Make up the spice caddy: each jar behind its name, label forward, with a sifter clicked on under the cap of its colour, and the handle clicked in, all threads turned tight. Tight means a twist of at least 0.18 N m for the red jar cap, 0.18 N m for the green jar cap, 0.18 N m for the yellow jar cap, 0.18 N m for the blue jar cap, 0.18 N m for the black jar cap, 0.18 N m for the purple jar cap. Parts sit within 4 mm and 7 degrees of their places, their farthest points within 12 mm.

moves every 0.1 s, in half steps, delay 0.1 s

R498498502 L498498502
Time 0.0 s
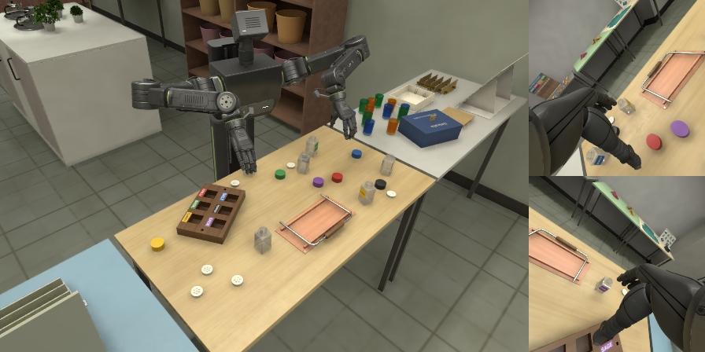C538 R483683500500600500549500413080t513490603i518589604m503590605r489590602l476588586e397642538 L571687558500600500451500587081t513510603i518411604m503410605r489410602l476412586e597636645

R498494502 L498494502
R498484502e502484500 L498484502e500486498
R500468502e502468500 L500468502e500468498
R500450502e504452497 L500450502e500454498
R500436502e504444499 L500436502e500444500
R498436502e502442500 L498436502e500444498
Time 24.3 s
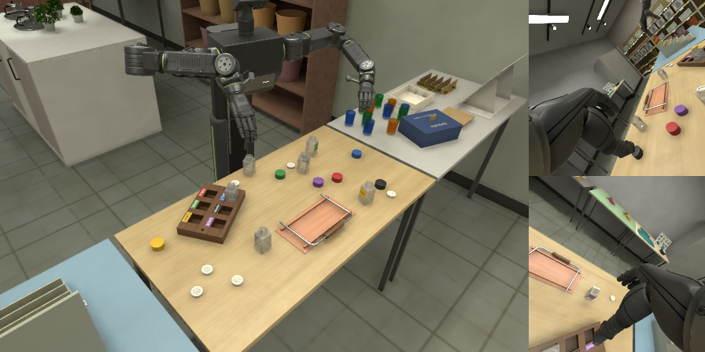C538 R483653500500600500549500413080t513490603i518589604m503590605r489590602l476588586e398613538 L600683598490586451516550585054t512494604i517428605m503427606r489427602l477425592e582641705

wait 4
L496500501
hold
hold
L496498501
hold
hold
hold
R498500502
R503502506505502495500e502494500
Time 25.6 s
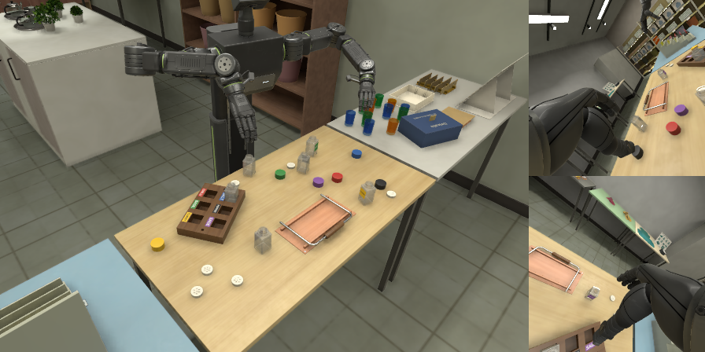C538 R483653500500600500549500413080t513490603i518589604m503590605r489590602l476588586e398613538 L600683598490587451516550585054t512494604i517428605m503427606r489427602l477425592e582641705

R514508512516506487500
R528512522530512475500
R544516531546520464500e510508490
R560514540564530450500e512508490
R573506544581540439500e514512487
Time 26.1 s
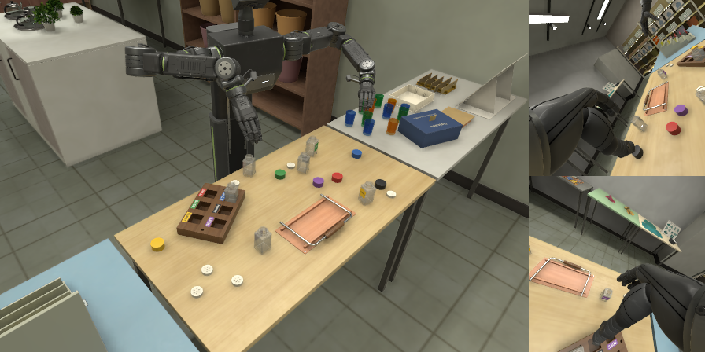C538 R490656505518596522541513410080t513490603i518589604m503590605r489590602l476588586e399614537 L600683598490587451516550585054t512494604i517428605m503427606r489427602l477425592e582640705

R584492542596552433500e516516485
R593474531613566426500e519522482
R597454512628578421500e521526480
R596438481644590418500e523530480 Le500506500
R587426442660602418500e523532480
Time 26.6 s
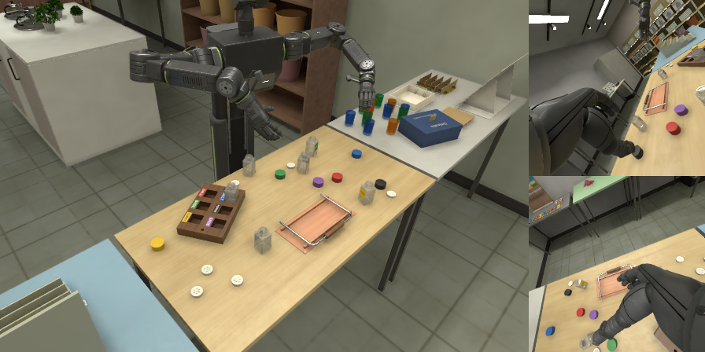C538 R511649511574538555522565427080t513490603i518589604m503590605r489590602l476588586e403617533 L600683598490587451516550585054t512494604i517428605m503427606r489427602l477425592e582640705

R572424398672610417500e527534479
R550434357685616417500e531534478
R524460323695620418500
R496498302701622417500
R469540298705622416500
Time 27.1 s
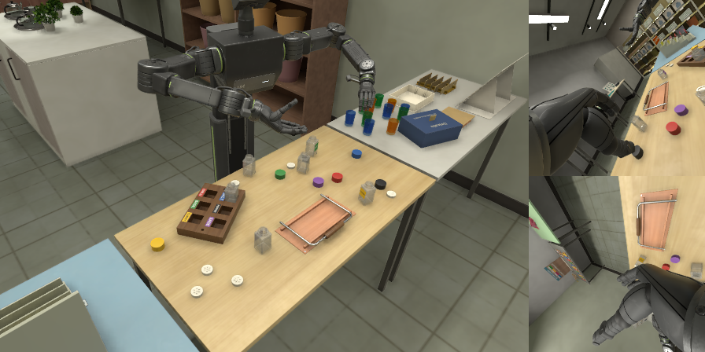C538 R522635481587460472545588516080t513490603i518589604m503590605r489590602l476588586e410624529 L600683598490587451516550585054t512494604i517428605m503427606r489427602l477425592e582641705

R447586312704622414500
R434626341698620415500
R427658381691620418500e542546485
R426676423679618422500e540544487
R433682467669612430500
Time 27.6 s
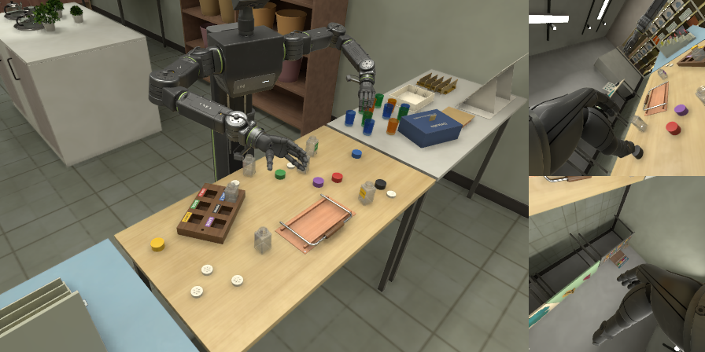C538 R509660448517530406598502519080t513490603i518589604m503590605r489590602l476588586e418633525 L600683598490587451516550585054t512494604i517428605m503427606r489427602l477425592e582641705

R443674502654606437500
R456658528637600448500
R467636546620590457500e530536495
R479612554602576466500e528530495
R487586553583562474500e520522499
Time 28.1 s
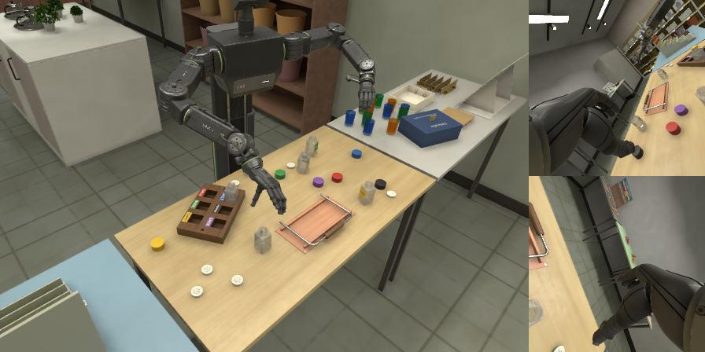C538 R500694454495595468581485443080t513490603i518589604m503590605r489590602l476588586e424640524 L600683598490587451516550585054t512494604i517428605m503427606r489427602l477425592e582641705

R492562546564548481500e516514499
R494540534545534488500e512512500
R496522521525520494500
hold
hold
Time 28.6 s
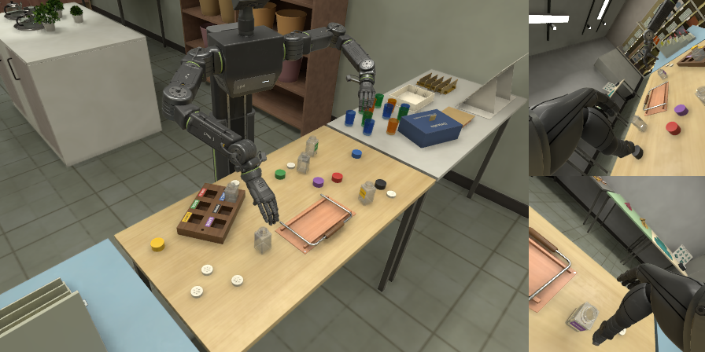C538 R499703461500600500564500423080t513490603i518589604m503590605r489590602l476588586e426642524 L600683598490587451516550585054t512494604i517428605m503427606r489427602l477425592e582641705

hold
R498498500
hold
R498500500t500503501i500497501m500497500r500497500l500498501
R498512502t500509501i500491501m500491500r500491500l500494503
R498528502t500512501i500488501m500488500r500488500l500492504
R496552503t500511500i500489500m500488500r500489500
R496570501t500506501i500498500m500499500r500495500l501495502
